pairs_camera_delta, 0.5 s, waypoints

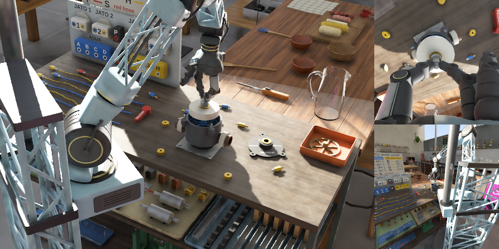R 64 -110 1902, -7 81 59, -53 -53 66, 6, tips 0 -16 176, 30 104 173, 0 13 178, -30 95 176. Base. Camera 2010, 4 -83 -56

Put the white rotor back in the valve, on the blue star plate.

position x=-2 y=+34 z=+23 rotation rx=+0.1 ry=+0.0 rz=+0.0 grip=-6 thumb thumb_x=+0 thumb_y=+10 thumb_z=-5 index index_x=+0 index_y=+5 index_z=-3 middle middle_x=+0 middle_y=-17 middle_z=-8 ring ring_x=+0 ring_y=+0 ring_z=+0 | base forward=+0 left=+0 turn_left=+0.0
